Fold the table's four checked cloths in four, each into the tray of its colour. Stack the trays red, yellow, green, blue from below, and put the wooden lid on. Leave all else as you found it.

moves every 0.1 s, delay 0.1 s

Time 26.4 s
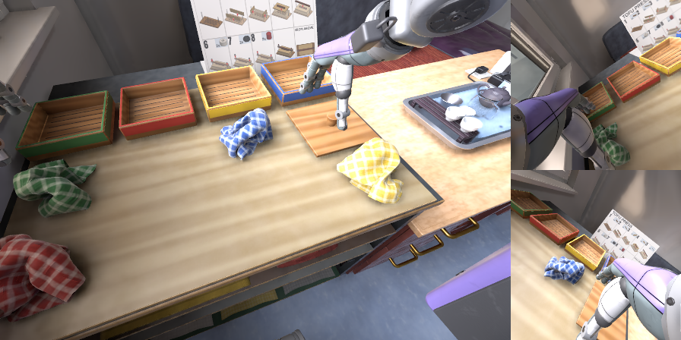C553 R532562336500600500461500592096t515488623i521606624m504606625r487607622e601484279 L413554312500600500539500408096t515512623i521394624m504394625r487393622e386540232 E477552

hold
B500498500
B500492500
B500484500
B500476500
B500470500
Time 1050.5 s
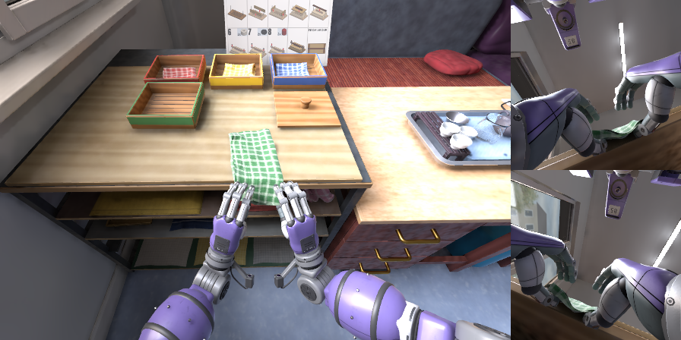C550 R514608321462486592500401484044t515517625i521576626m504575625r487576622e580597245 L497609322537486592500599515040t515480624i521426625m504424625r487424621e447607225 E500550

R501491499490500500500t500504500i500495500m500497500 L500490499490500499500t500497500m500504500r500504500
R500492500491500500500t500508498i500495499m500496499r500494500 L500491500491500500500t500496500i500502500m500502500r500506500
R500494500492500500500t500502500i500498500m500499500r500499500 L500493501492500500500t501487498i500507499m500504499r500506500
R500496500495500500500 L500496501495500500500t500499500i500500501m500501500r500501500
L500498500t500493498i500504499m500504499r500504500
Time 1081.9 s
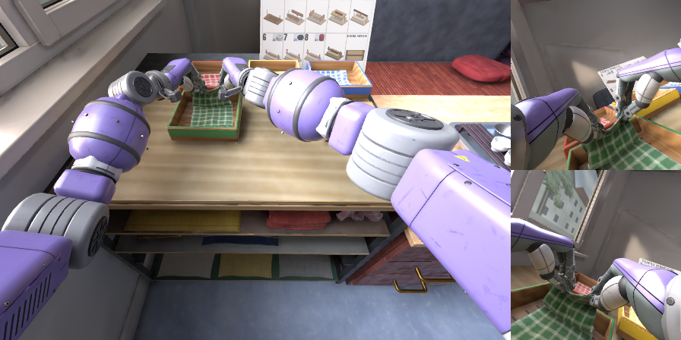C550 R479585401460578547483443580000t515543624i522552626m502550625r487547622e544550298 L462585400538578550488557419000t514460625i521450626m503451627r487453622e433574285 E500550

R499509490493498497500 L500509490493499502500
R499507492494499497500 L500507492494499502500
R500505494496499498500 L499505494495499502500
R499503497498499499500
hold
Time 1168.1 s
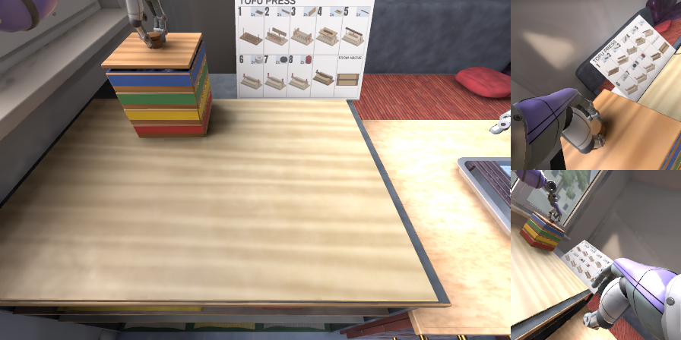C550 R605562314478586546463450578050t515515624i524579626m506579625r490540566e623533201 L443550391501600508465508407018t515471624i524437625m506437624r489457556e421523295 E500550

L500503499
L501503499
L500503500
L500502500
L500503500
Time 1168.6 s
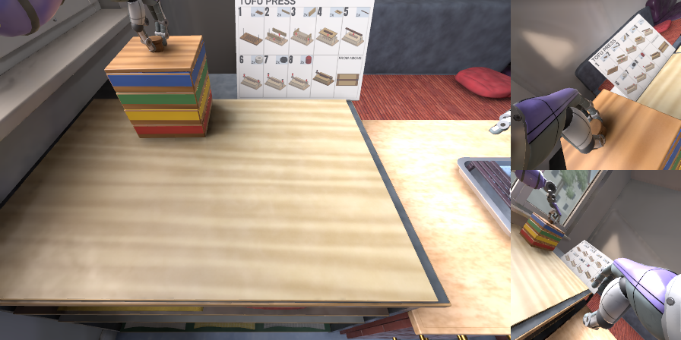C550 R605562314478586546463449578050t515515624i524579626m506579625r490540566e623533201 L443552391501600508465508407018t515471624i524437625m505437624r489457556e420524295 E500550

L500503500
L500504500
L500499500
hold
hold
hold
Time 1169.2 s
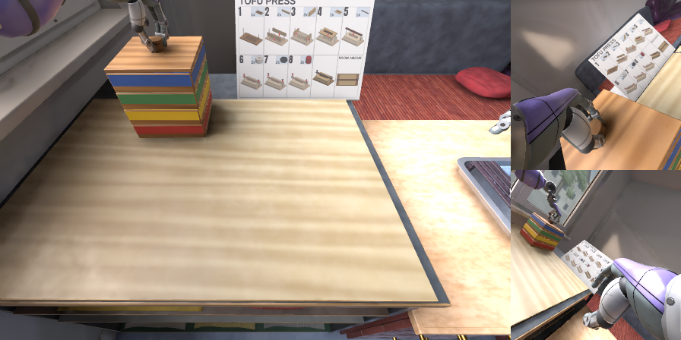C550 R605562314478586546463449578050t515515624i524579626m506579625r490540566e623533201 L443552391501600508465508407018t515471624i524437625m505437624r489457556e420524295 E500550

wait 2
L500500500t501489497i499506498m500505498
Lt500498500i500501500m500501500
Lt500501500i500499500m500499500
Lt500501500i500498500m500498500
Lt500502500i500498500m500498500
Lt500502500i500498500m500497500
Lt500508500i500492500m500493500r500501503
Lt500510500i500489500m500489500r501502506
Li499490500r501503507
Lm501494500r501501506
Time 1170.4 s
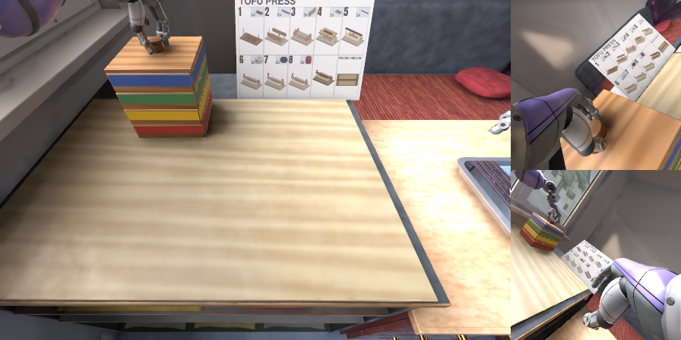C550 R605562314478586546463449578050t515515624i524579626m506579625r490540566e623533201 L443552391501600508465508407035t515479624i524428625m505429625r490458558e420524295 E500550

Lr500500505
hold
hold
hold
L500497500
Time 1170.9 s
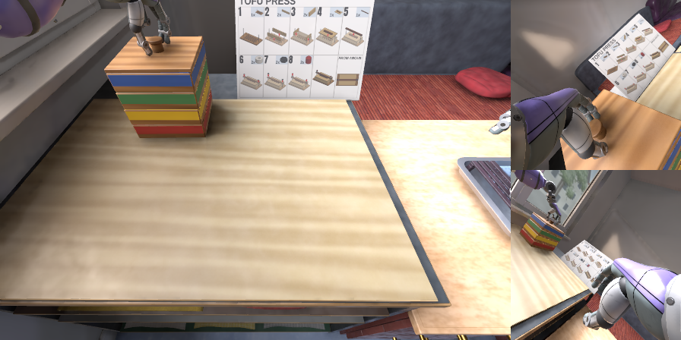C550 R605562314478586546463449578050t515515624i524579626m506579625r490540566e623533201 L443552391501600508465508407045t515484624i523423625m506423625r490459566e420524295 E500550

L500494500
L500490500
L500488500
L500486499
L500486498t500503500i500497500m500497500
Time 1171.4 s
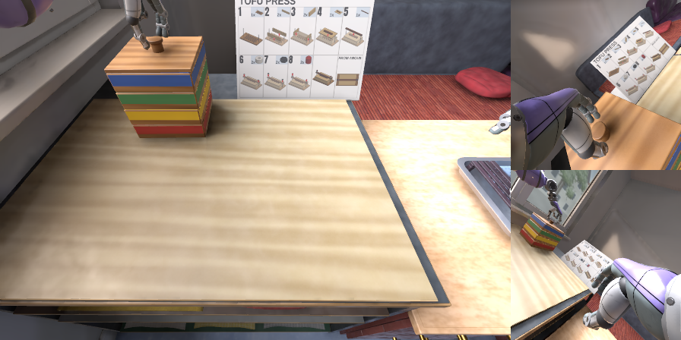C550 R605562314478586546463449578050t515515624i524579626m506579625r490540566e623533201 L443548391501600508465508407045t515484624i523423625m506423625r490459566e421522295 E500550

L500486497t500507500i500493500m500493500
L500486494502500499500
L499484486504500498500
L498484477505500497500
L498485468505500497500
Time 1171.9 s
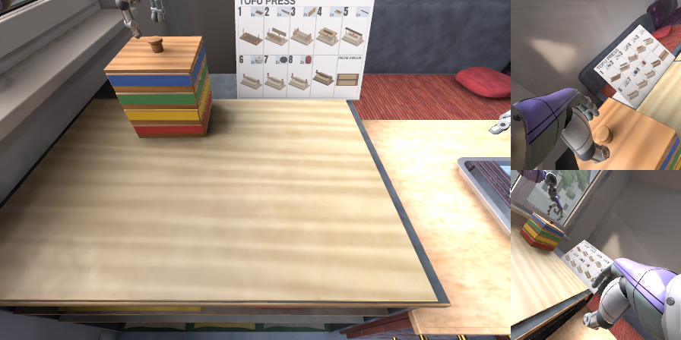C550 R605562314478586546463449578050t515515624i524579626m506579625r490540566e623533201 L443540387503599512465512407059t515490624i524416625m506416625r490459566e417520293 E500550

L499488464505500497500e460507472
L501493462505500497500e462505470
L502497462505500497500
L502500461504500497500
L502500459504500498500
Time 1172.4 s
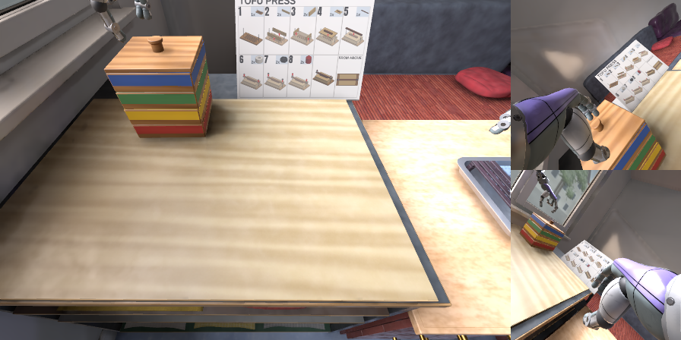C550 R605562314478586546463449578050t515515624i524579626m506579625r490540566e623533201 L443536369507597522467523409059t515490624i524416625m506416625r490459566e397523279 E500550

L503501458504499498500
L504502456504499498500
L503503455503500498500
L503503453503500498500
L503504450504499498500
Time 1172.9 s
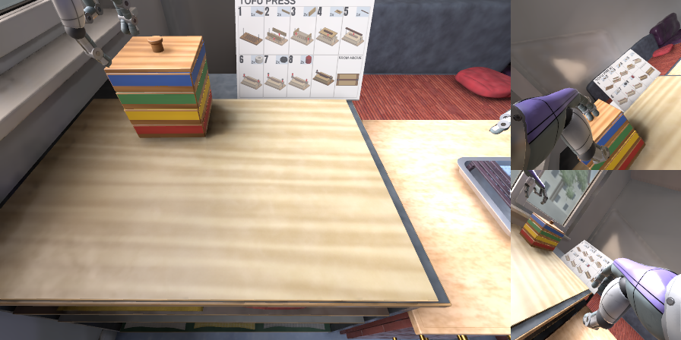C550 R605562314478586546463449578050t515515624i524579626m506579625r490540566e623533201 L445536349510595529468531410059t515490624i524416625m506416625r490459566e384527263 E500550

L504505448504499499500
L503505457503500499500
L503504469501500499500
L501503484500500499500
L501501494
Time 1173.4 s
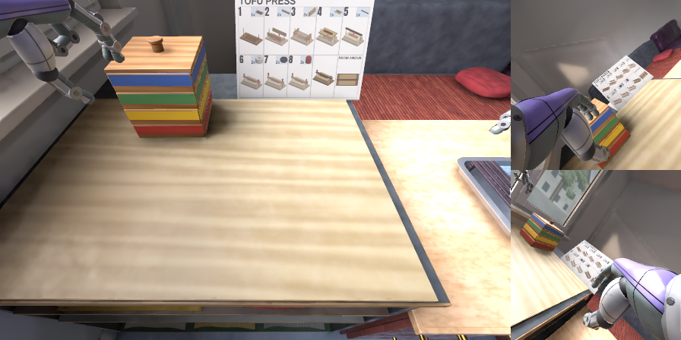C550 R605562314478586546463449578050t515515624i524579626m506579625r490540566e623533201 L446539325511593535471537412059t515490624i524416625m506416625r490459566e376527245 E500550

hold
hold
hold
hold
hold
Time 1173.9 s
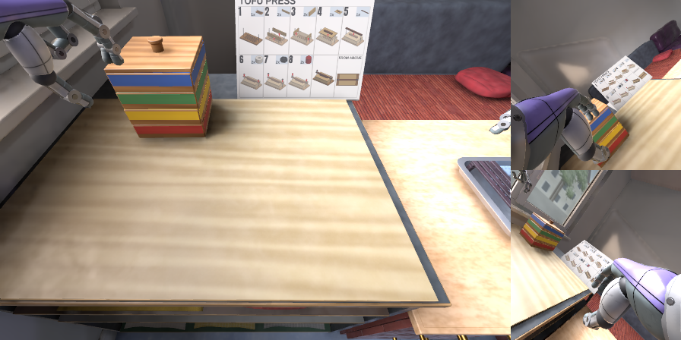C550 R605562314478586546463449578050t515515624i524579626m506579625r490540566e623533201 L446539325512593535471537412059t515490624i524416625m506416625r490459566e376527243 E500550

hold
hold
hold
hold
hold
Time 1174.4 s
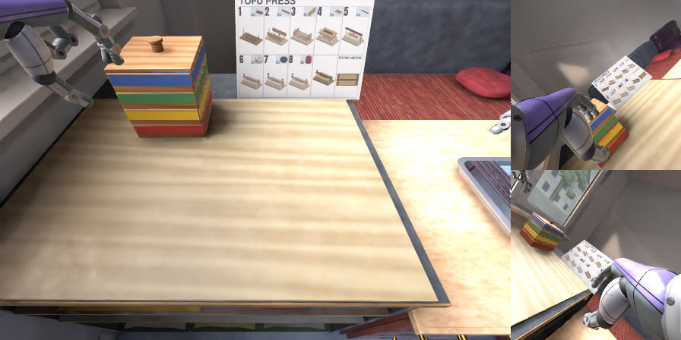C550 R605562314478586546463449578050t515515624i524579626m506579625r490540566e623533201 L446539325512593535471537412059t515490624i524416625m506416625r490459566e376527243 E500550

done
